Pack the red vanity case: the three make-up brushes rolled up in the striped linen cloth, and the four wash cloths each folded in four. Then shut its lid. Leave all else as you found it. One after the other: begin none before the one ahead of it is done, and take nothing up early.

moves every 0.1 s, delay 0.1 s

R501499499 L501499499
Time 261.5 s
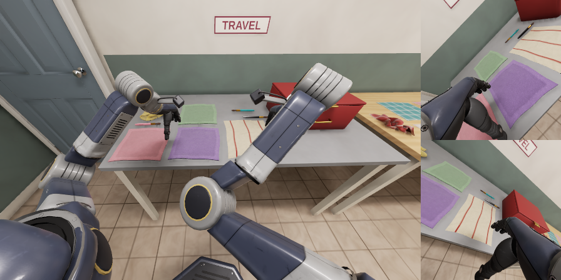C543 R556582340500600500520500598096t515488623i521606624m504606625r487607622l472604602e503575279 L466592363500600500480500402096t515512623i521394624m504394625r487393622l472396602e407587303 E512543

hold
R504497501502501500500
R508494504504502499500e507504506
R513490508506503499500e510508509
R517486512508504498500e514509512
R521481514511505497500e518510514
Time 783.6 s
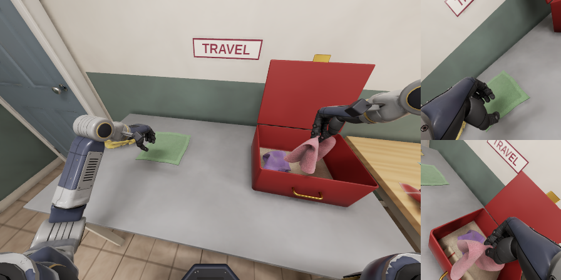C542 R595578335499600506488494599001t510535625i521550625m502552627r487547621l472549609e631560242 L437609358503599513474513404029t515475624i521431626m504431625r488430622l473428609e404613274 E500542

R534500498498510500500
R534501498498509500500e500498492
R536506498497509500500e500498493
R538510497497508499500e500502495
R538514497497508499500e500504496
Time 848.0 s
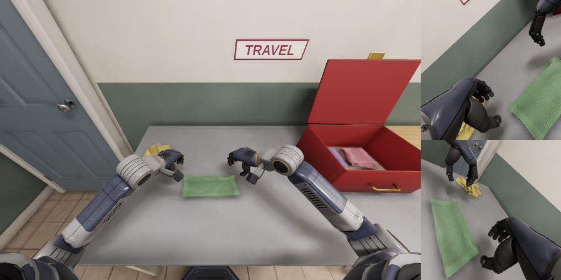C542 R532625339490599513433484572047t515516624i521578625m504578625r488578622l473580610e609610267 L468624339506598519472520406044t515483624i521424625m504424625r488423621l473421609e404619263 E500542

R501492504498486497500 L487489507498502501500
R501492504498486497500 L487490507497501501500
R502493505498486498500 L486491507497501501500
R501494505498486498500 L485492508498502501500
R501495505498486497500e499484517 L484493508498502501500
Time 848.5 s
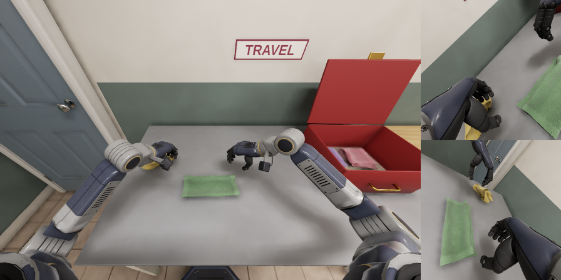C542 R533622342493599507415490552047t515516624i521578625m504578625r488578622l473580610e610602276 L460619344505599513469514406044t515483624i521424625m504424625r488423621l473421609e400613267 E500542

R501496504497486497500 L484493508497502501500
R500496504497486497500 L483494509497501501500
R500497504498487497500 L484496508498501501500
R500498504499490498500 L487498506499501500500
R500499502499493499500 L491498504499501500500
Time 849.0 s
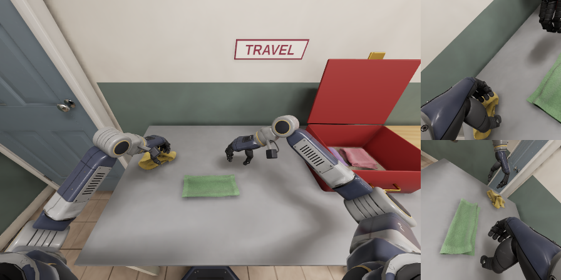C542 R533620344497600501404497529047t515516624i521578625m504578625r488578622l473580610e608595284 L452617348504600509466509406044t515483624i521424625m504424625r488423621l473421609e397608268 E500542

R500499500 L495498501
hold
hold
L501500499
hold
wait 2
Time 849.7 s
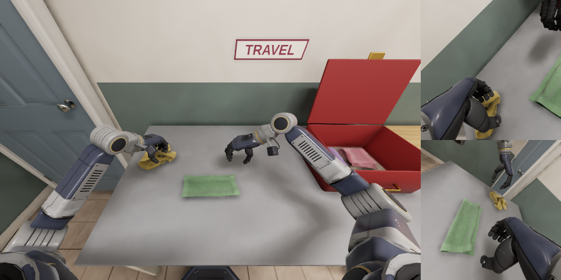C542 R533620345497600501404497527047t515516624i521578625m504578625r488578622l473580610e607595285 L451617349503600508465509407044t515483624i521424625m504424625r488423621l473421609e397608269 E500542

L501499499
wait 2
R500500498t500501500m500499500r500499500l500501500 L501500499t500499500m500501500r500501500
R500501496500503500500t500505500i500495500m500495500r500495500l500497500 L504501496t500495500i500505500m500505500r500505500l500504500e499498500
R500502494501507501500 L508502492501499500500
R499503491501511501500m500495500r500495500 L511504488t500495500m500505500r500505500
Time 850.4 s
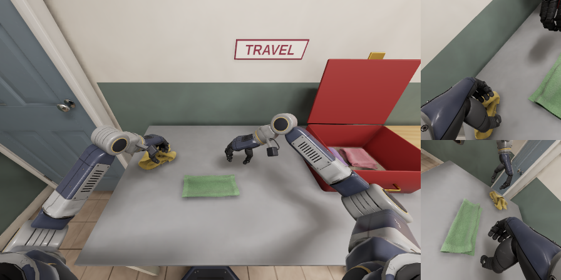C542 R533620344497600501405497530042t515518624i521576625m504575625r488575622l473579610e608596283 L452617348503600508466509407039t515481624i521426625m504426625r488425621l473423609e397608268 E500542

R499505489501514501500t500504500i500496500m500496500r500497500l500497500 L514506485501499500500i500501500m500501500l500503500
R499506488501515502500t500502500i500499500m500499500l500496500e507508484 L515507485501498500500t500489498i500505499m500503499
R499506488501514502500t501511498i500495499m500497499r500499500 L515508485501498500500t500497500i500502500m500501500
R498506488501514501500t500501500i500499500m500499500 L515509485501498500500t500490498i500506499m500503499
R498507489501514501500t500510498i500495499m500496499 L514510485501498499500t500505501i500499501m500499501
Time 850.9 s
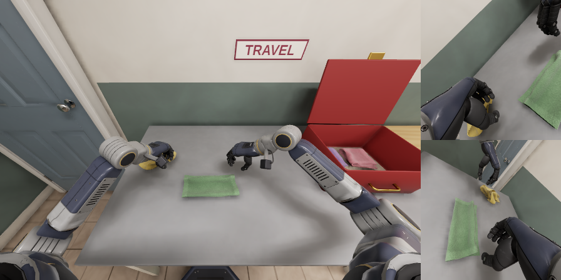C542 R532624339495600504416494553029t516526623i521570625m504570625r488571622l472574610e611602274 L460621341503599511469511406026t515472624i521431625m504431625r488429621l473427609e400614265 E500542

R498508489501514502500t499496501i501501501m500501501 L514510486501499499500
R499509488501515502500 L514510486501499500500i500497501
R499509488502515501500i500502501 L513511486501498500500
R498509489502514501500 L513511486501498500500
R498509488501514501500 L514511486501499500500e507509492
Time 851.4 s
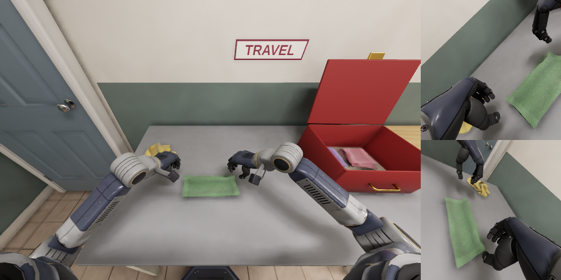C542 R531629333494599508434490575031t515524624i521570625m504570626r488571622l472573610e610610266 L467627333504599513472513405031t515476624i521430626m504430626r488429621l473427609e405621260 E500542

R498510487501514501500 L515512485501499500500e507509491
R498511487502514501500 L515513485501499500500e509511489
R498512487502514501500e489518484 L515514485501499500500e510512488
R497512487502515501500e488518484 L514515486501499500500e509510487
R498513489502515500500 L512515487501499499500e507508486
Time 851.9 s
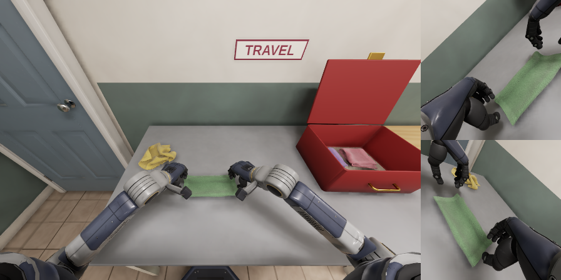C542 R530635327494599513457486589032t515524624i521570625m504571626r488571622l472573610e604620256 L476635326504599515474515405031t515476624i521430626m504430626r488429621l473427609e410627254 E500542

R499515492502514500500 L509516490501499499500
R499517494502512501500 L506518493501499500500
R499519496502507500500 L502520496
R500521498 L500521498
R501519499500500500500 L500518499
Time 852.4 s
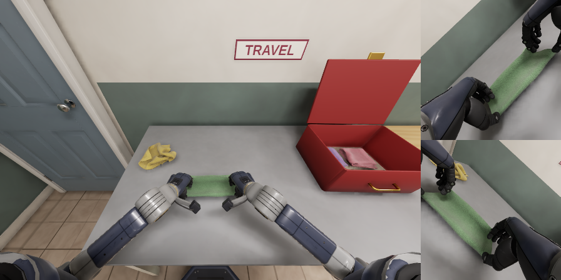C542 R530644324496598517477482596032t515524624i521570625m504571626r488571622l472573610e600626248 L479645322504599517475517405031t515476624i521430626m504430626r488429621l473427609e410628247 E500542

R501514499 L500512499
R500507499 L500506499
hold
hold
hold
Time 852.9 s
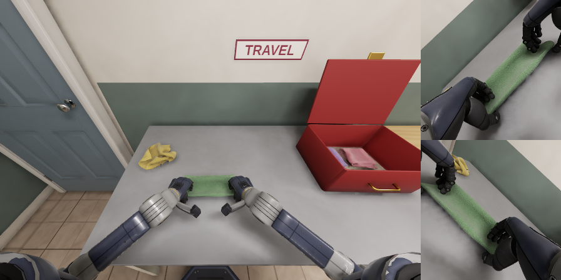C542 R530650323496598517477482596032t515524624i521570625m504571626r488571622l472573610e600626246 L479649322504599516475517405031t515476624i521430626m504430626r488429621l473427609e409627245 E500542

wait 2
R500501499 L500500499
L500501499
R500502500
L500501500
Rm500500499
hold
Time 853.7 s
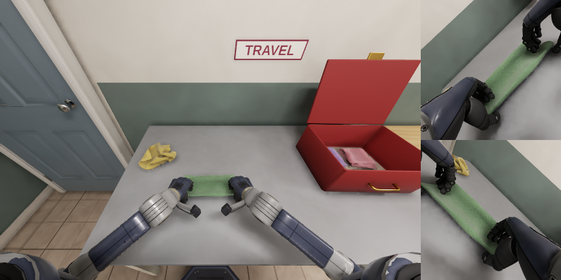C542 R530650324496598517477482596032t515524624i521570625m504571625r488571622l472573610e600626246 L479650323504599517475517405032t515477624i521430626m504430626r488429621l473427609e409627246 E500542

Lt499500500m500500499
hold
Rt500503501i500496500m500497501r500496500l500496500 Lt500495500i500505500m500505500r500504500l500504500
Rt500504500i500495500m500496500r500495500 L499501499i500506500m500504500
Rt500505500i500495500m500496500r500495500l500496500 Lt500495500i500506500m500504500r500505500l500505500
Rt500506500i500494500m500495500r500495500l500495500 Lt500495500i500506500m500505500r500505500l500505500
Ri500494500m500496500r500495500l500495500 L500501500t500496500i500507500l500505500
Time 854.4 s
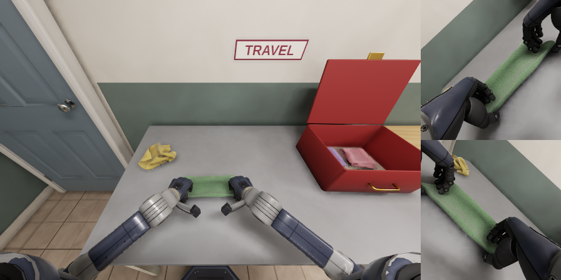C542 R530650324496598517476482596024t515527624i521565626m504567625r488566622l472569610e600626246 L479650322504599516475517405023t515472624i521435626m504434625r488434621l472432609e409627245 E500542

Rt500504500i500494500m500495500r500495500l500494500 Lt500496500i500507499m500505500r500505500l500506500
R501502499t500505500i500493500m500495500r500495500l500494500 L500501499t500495500i500508499m500505500r500505500l500506500
Rt500505500i500493500m500495500r500495500l500494500 L500502499i500508499m500505500r500505500l500506500
Rt500505500i500492499m500495500r500495500l500494500 Lt499495500m500505500r500505500l500506500
R501503500t500506500i500491499m500494500r500495500l500494500 Lt499494499i500507499m500506499r500505500l500506500
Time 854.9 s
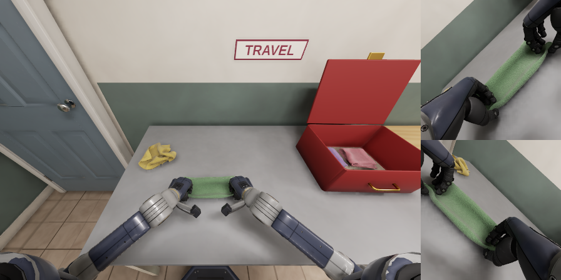C542 R529650324495598517476482595012t515533625i521558627m504561626r488559622l472560610e600626246 L479650323504598517475517405012t516468625i521443626m504439626r488441622l472441610e409627245 E500542

Rt500507499i500491498m500494499r500495500l500494500 Lt499493499i500508499m500507499r500505500l500506500
Rt500508499i500491498m500493499r500495500l501494500 L499502499t499492499m500502499r500505500l500506500
Rt500509497m500496498r500493500l501495499 Lt499496499i499504499m500501499r500506500l500505500
Rt501522492i499487495m500493497l501496499 Lt500484495i498511496m501506498r500507500
Rt503534484i498480491m501489495r500495500l500497500 Lt502471488i498517493m501510497l501502499
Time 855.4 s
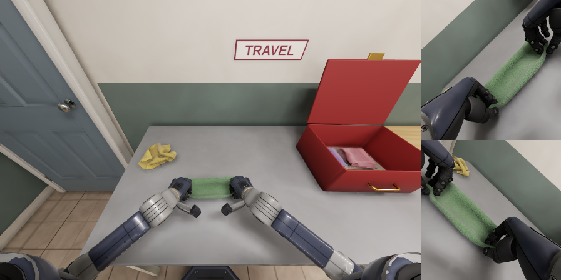C542 R529650324495598518476482595005t517535625i522553626m504558626r487551622l473551609e600626246 L479650323504598517475517405006t516465625i521447626m504441626r488449622l472449610e409627246 E500542

Rt503537481i497478489m501489495 L499501499t504462481i498521490m501512495
R501504499 Li497521490m500511495
L499502499t502462481
R501503499 Lt503464482
L499502500
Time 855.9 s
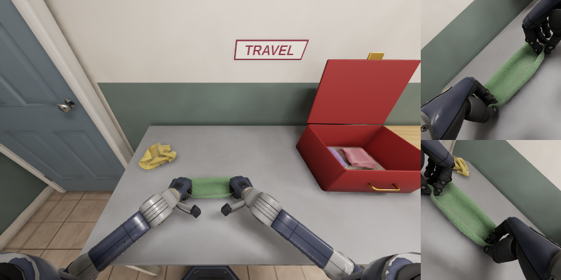C542 R529650324495598518476482595001t517538624i522553626m505555625r487547622l472549610e600626246 L479650323504598517475517405000t517462625i522447626m503446625r488453622l473451609e409627246 E500542

Li497523489
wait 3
R501503499
hold
hold
R501497500 L498497502
R501490502498501499500 L498490504499499500500
R501483504497501499500 L498483507498499500500
R501478505498500499500 L499479508498500501500
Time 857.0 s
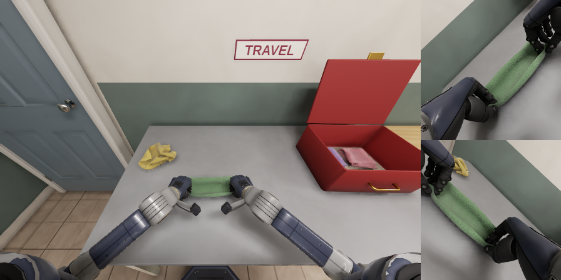C542 R530647325496599516477484596000t517539624i522554626m505555625r487547622l472549610e598627249 L479647324504599516476516404000t516461624i521446627m503446625r488453622l473451609e411629248 E500542

R500477506498500499500 L500477508
R500478507498500499500 L500477509499500500500
R500478509 L499478511498500500500
R500479512499500499500 L500480513
R500480514498500500500 L500480514499500501500
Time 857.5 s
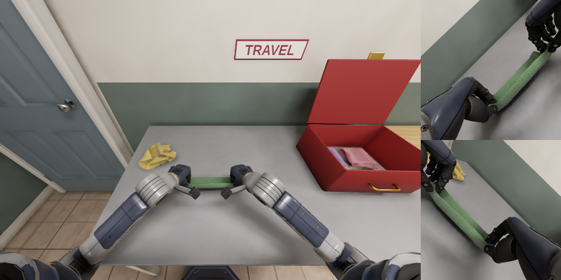C542 R530635329498599512477487596000t517539624i522554626m505555625r488547622l472549610e596624263 L479635329503599512476513404000t516461624i521446627m503446625r488453622l473451609e414627262 E500542

R500480515 L500480515
R500481516499500500500 L500481516499499500500
R500482517499500499500 L500482516
R500483517e501482524 L500483517
R500484518 L500484518
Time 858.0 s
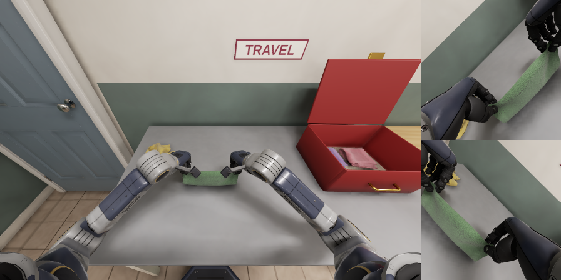C542 R530625338498600509477491597000t517539624i522553626m505555625r488547622l472549610e596616277 L479624338503599510476510403000t516461624i521446627m503446625r488453622l473451609e414618277 E500542

R500486519 L500485518
R500487519 L500486518
R500489515 L499490515500500500500e499487514
R500493510 L499494511
R500497504 L500496505
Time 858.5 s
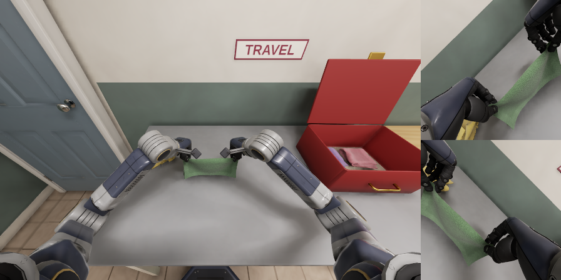C542 R530618348498600509477491597000t517539624i522553626m505555625r488547622l472549610e595610285 L479618348503599510476510403000t516461624i521446627m503446625r488453622l473451609e414611285 E500542

hold
R500499499
hold
hold
hold
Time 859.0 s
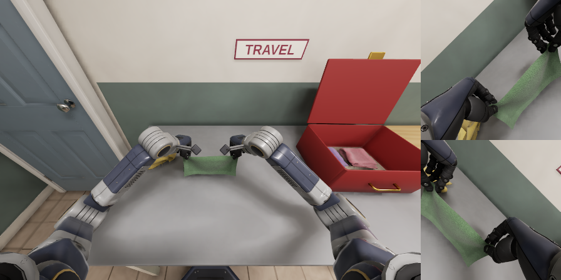C542 R530617349498600510477490597000t517539624i522553626m505555625r488547622l472549610e595610285 L479617349503599510476510403000t516461624i521446627m503446625r488453622l473451609e414611285 E500542

hold
hold
hold
hold
hold
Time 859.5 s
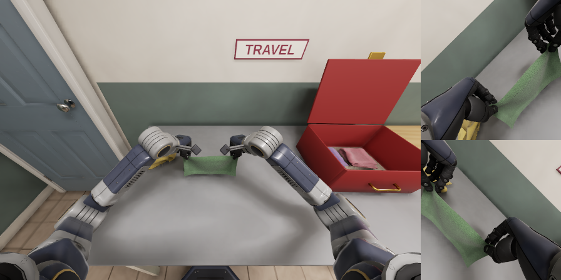C542 R530617349498600510477490597000t517539624i522553626m505555625r488547622l472549610e595610285 L479617349503599510476510403000t516461624i521446627m503446625r488453622l473451609e414611285 E500542

hold
hold
hold
hold
hold
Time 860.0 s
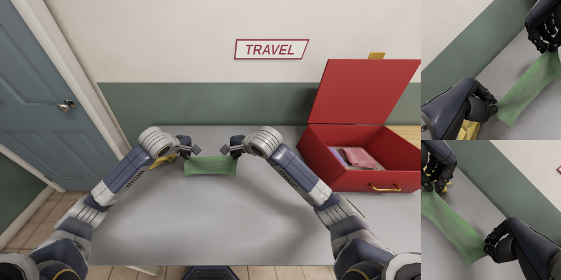C542 R530617349498600510477490597000t517539624i522553626m505555625r488547622l472549610e595610285 L479617349503599510476510403000t516461624i521446627m503446625r488453622l473451609e414611285 E500542

hold
hold
hold
hold
hold
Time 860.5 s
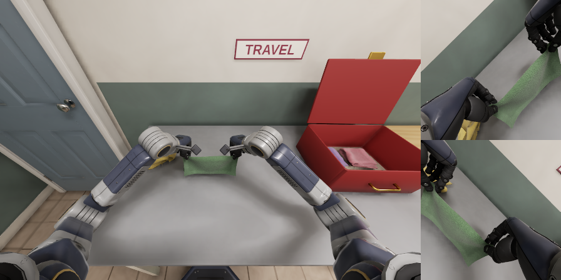C542 R530617349498600510477490597000t517539624i522553626m505555625r488547622l472549610e595610285 L479617349503599510476510403000t516461624i521446627m503446625r488453622l473451609e414611285 E500542

hold
hold
hold
R500504498 L500504498
R500508497 L501509498500501500500
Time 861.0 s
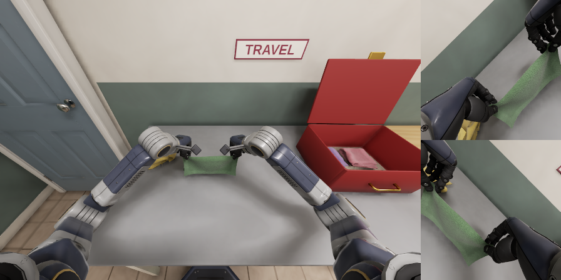C542 R530617349498600510477490597000t517539624i522553626m505555625r488547622l472549610e595610285 L479617349503599510476510403000t516461624i521446627m503446625r488453622l473451609e414612285 E500542

R500510496 L501511496
R500511494501499501500 L500511493
R500509490 L500509490
R501506486e503505490 L500506487
R500505483 L500505484
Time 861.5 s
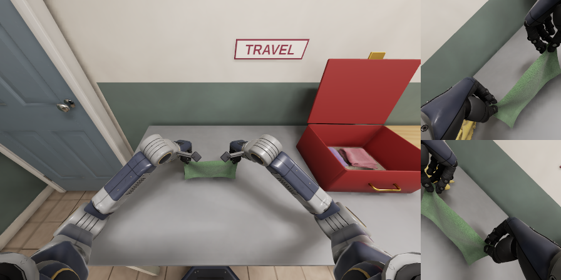C542 R530623345497599510476489597000t517539624i522554626m505555625r488547622l472549610e596615279 L479623346503599510475510404000t516461624i521446627m503446625r488453622l473451609e414616280 E500542

R500505482 L500505482
R500505483 L500505483
R500506485499500500500 L500506485499500501500
R500507486 L500507485
R500508486499500499500 L500508485e498506488
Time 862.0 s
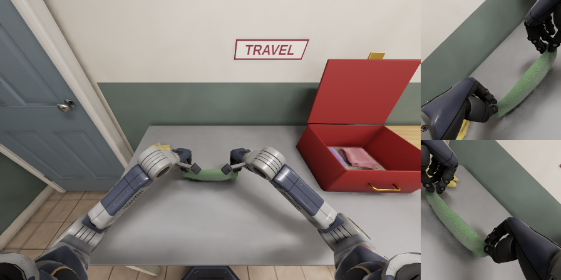C542 R530626337497599510476490597000t517539624i522553626m505555625r487547622l472549610e596619272 L479626337502600509475510404000t516461624i521446627m503446625r488453622l473451609e414621274 E500542

R500508485 L500508485499500500500
R499508486499500500500 L500508487
R499509487 L500509487
R500510487499500500500e501505489 L500510487499500501500
R500510487498500499500e501505490 L500510487498500501500
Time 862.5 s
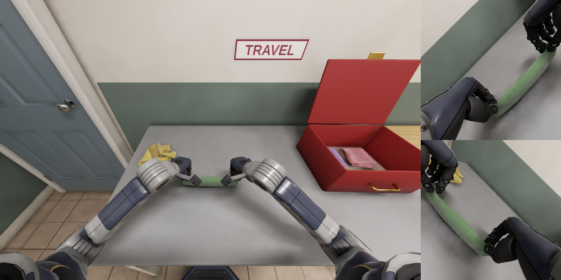C542 R530632330498600508476491597000t517539624i522553626m505555625r488547622l472549610e596624265 L479632330502600508475509403000t516461624i521446627m503446625r488453622l473451609e414625266 E500542

R500510488e499505488 L500510488
R500511488499500500500e499506486 L500511488499500500500
R500511488498500500500e500506486 L500511488498500500500
R500511489e499505487 L500511489
R500512490498500499500e500504488 L500512490498500501500
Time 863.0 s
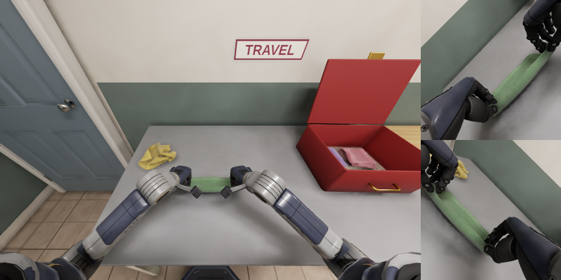C542 R530638323498600505476494597000t517539624i522553626m505555625r488547622l472549610e595627258 L479638324501600505475505403000t516461624i521446627m503446625r488453622l473451609e415629258 E500542

R500513490498500499500 L500513490
R500513491498500499500 L499513491498500500500
R500513491498500499500 L500513491497500500500
R500513492498500499500 L500513492498500501500
R500510494498500500500 L500510494499500501500
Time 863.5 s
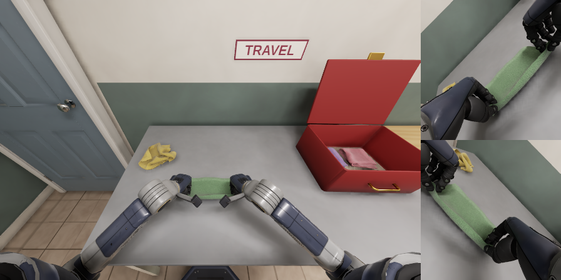C542 R530645319500600502476498597000t517539624i522553626m505555625r488547622l472549610e595628253 L479645319501600502475502403000t516461624i521447627m503446625r488453622l473451609e416630252 E500542

R500507496 L500507496
R500504497499500500500 L500504497499500500500
hold
Ri497477490
hold
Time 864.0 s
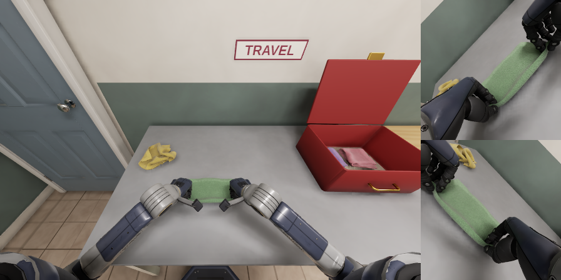C542 R530648317500600500476500597000t517539624i522553626m505555625r488547622l472549610e595629251 L479648318500600500475500403000t516461624i521447627m503446625r488453622l473451609e415631250 E500542

Rt503534483i497478490m500492496r500501500 Lt503466482
Rt502524489i499487494m500497498r499506500l499505500 Lt502476489i499515494m501503498r499495501l498495501
R500499498t500503497i500503499m499507500r500513500l498514501 L500499498t500497497i500495500m501492500r500489501l498486501
Rt498488500i499515499m499514501r499521500l500520500 L500499497t499512500i500486499m501486501r499480500l500479501
R500499497t498484501i499515499m499514501r500517500 L500499497t498515500i499484499m501485500r500485500l501484500
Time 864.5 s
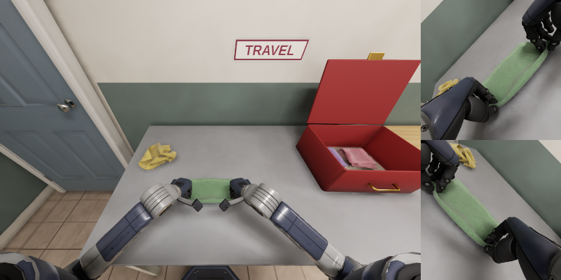C542 R530648317500600500476500597003t516539623i522556626m504558624r487555622l471557610e595629251 L479648317500600500475500403003t517461624i522444627m504442625r487446622l471442610e415631250 E500542

Rt499483501i498516499m500510501r500511500l501508499 L500499497t498518501i499485498m500489501r501491499
R500499498t500492501i499506500m500503500r501504500l501505499 Lt499508500i500494499m500496500r501494499l501496499
R500499497t500499500i500501500 L500499498t500502500i500499500
R500499497 L500499497m500501500
hold
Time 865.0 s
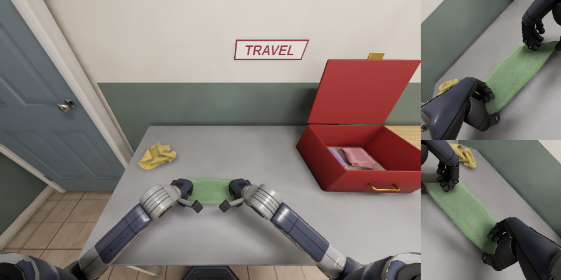C542 R530648316500600500477500597032t515523625i521570625m504570625r488570622l473571609e596628250 L479648316500600500475500403032t515477624i521430625m504430625r488431621l473428609e415631249 E500542

Lt500499500i500501500
hold
hold
R500499499501500500500
hold
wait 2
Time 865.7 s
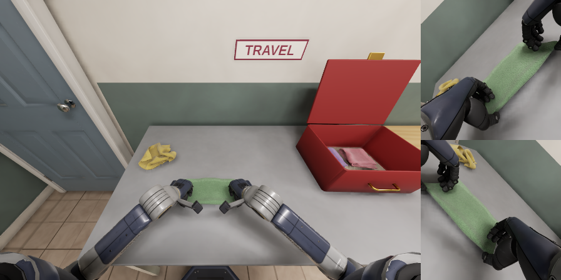C542 R530648316500600500476500597030t515524624i521570625m504569625r488570622l473572609e596628250 L479648316500600500475500403030t515476624i521431625m504430625r488430621l473428609e415631249 E500542

R500491499t500492500i500508500m500508500r500508500l500508500 L500491499501500500500
R500482498501499500500 L500482498502500499500
R500477497502498500500 L499476498502500499500
R501475498502497500500 L497473499503500499500e500497515
R502478502501492500500 L495475501
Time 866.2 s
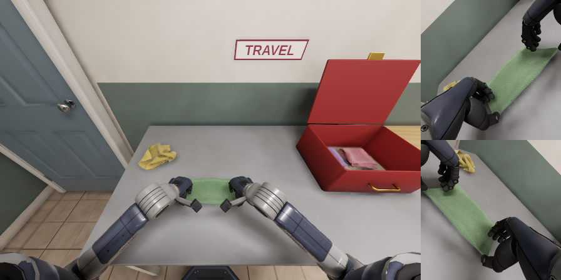C542 R530640315500600502475498597045t515517624i521577625m504577625r488577622l473579609e595628254 L479639316501600502475503403030t515476624i521431625m504430625r488430621l473428609e416630254 E500542

R502482505500487500500 L491478505502500500500
R503484509500486501500 L486480510
R503486512500485501500 L482482514501500500500
R502488513500485500500e514483514 L480483516502500499500
R502489514501485500500e512483514 L479484517
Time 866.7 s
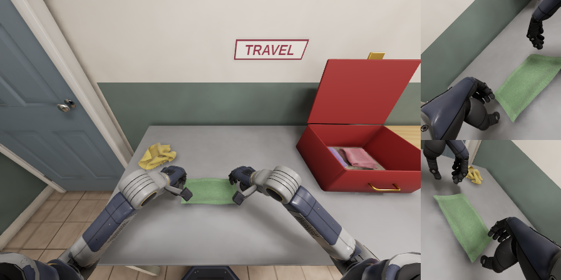C542 R531630320499600502451497587046t515516624i521577625m504577625r488577622l473580609e601621262 L472628321502600506475506403030t515476624i521431625m504430625r488430621l473428609e412626260 E500542

R502490514501485500500e510485513 L479485517502500500500
R501490513500485500500 L481485517502500500500
R500491511500485500500 L482485516
R500492510500486500500 L484486516501500499500
R499492510500486500500 L485487516502500499500
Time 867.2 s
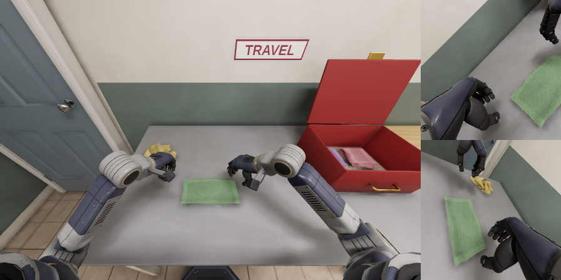C542 R532625328498600502428497570046t515516624i521577625m504577625r488577622l473580609e605613270 L461620331502600508475509404030t515476624i521431625m504430625r488430621l473428609e406620264 E500542

R499492510500485500500 L485487516502500500500
R499493509500485500500 L485487516
R499493509500485500500 L486488517502500500500
R498494510500485500500 L486488518e492488507
R497494509500485500500 L485489518e492487508
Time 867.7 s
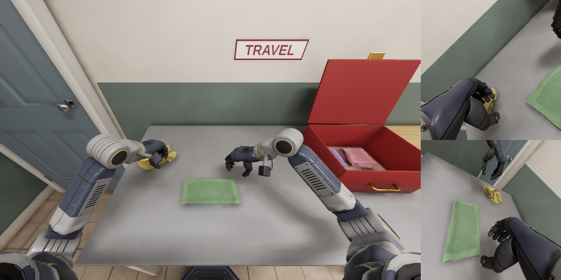C542 R531621333498600501411498546046t515516624i521577625m504577625r488577622l473580609e605607278 L453613341503599511475512404030t515476624i521431625m504430625r488430621l473428609e402614268 E500542

R497495509500486500500 L485490518501500499500e494490507
R497496509500486500500 L487491518502500499500
R497497506500489501500 L490492514
R498498503500493500500 L494494510
R500498501500496500500 L497497504
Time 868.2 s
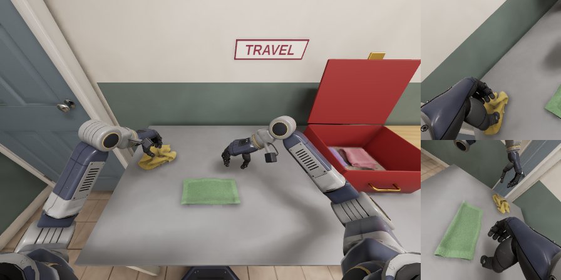C542 R529619338497600500403497523046t515516624i521577625m504577625r488577622l473580609e603602284 L446608351504599513475513404030t515476624i521431625m504430625r488430621l473428609e400609272 E500542

hold
hold
R500500499
hold
hold
R495502497500499500500
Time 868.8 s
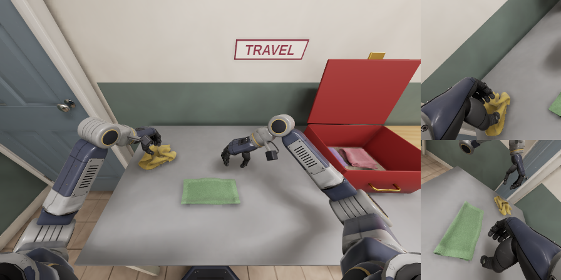C542 R529619339497600500402497521046t515516624i521577625m504577625r488577622l473580609e603602285 L446608351504599513475514404030t515476624i521431625m504430625r488430621l473428609e400609272 E500542

R489504494500497500500
R483507492500496500500e495501504
R480509491500495500500
R480511490500495500500
R481513490501495500500
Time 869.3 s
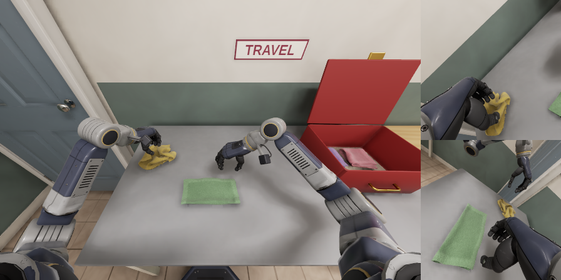C542 R521623335497600500401498514046t515516624i521577625m504577625r488577622l473580609e599604287 L446608351504599513475514404030t515476624i521431625m504430625r488430621l473428609e400610272 E500542

R482514490501495500500
R483513491500495500500
R484514491500495500500
R486516491500495500500
R486516491500496500500
